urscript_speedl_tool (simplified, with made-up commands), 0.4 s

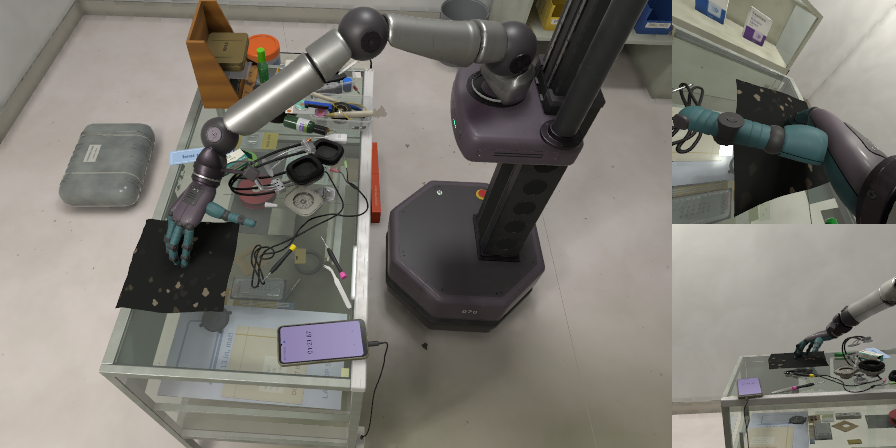R -287 881 579, -3 97 -24, -52 -22 -83, 95, tips 119 -3 46, 21 106 124, 5 109 124, -12 103 121, -28 87 110. Camera 1631, 0 81 58, 100 0 0

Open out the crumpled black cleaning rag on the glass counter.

speedl(in_tool([0.000, 0.020, -0.052, -0.28, -0.30, 0.51]), a=5)
rq_move(6)
set_thumb([0.000, 0.000, 0.000])
set_index([0.000, 0.000, 0.000])
set_middle([0.000, 0.000, 0.000])
set_ring([0.000, 0.000, 0.000])
set_little([0.003, -0.006, 0.000])
